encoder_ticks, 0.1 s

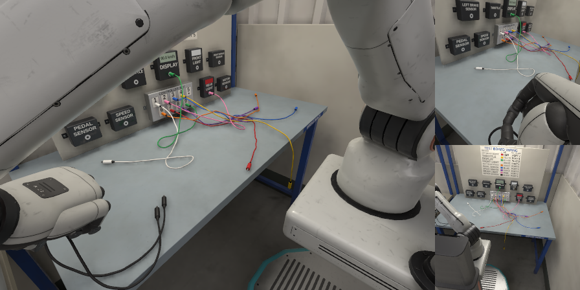R joints -67 42 78 -72 98 132, 475 505 99, 41 12 -90, 31 -95 1, 0, tips 25 57 156, 27 74 158, 9 64 89, -14 62 79, -31 60 72. Torso joints 488. Base. Camera 85 503 422, 57 -64 -52, -76 -65 -2
1284,2526,2930,1233,3162,3554,0,25,57,156,27,74,158,9,64,89,-14,62,79,-31,60,72,488,0,0,2048

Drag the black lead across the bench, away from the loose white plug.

1318,2584,2868,1229,3166,3557,0,27,78,143,31,53,143,9,64,89,-14,62,79,-31,60,71,488,0,0,2048
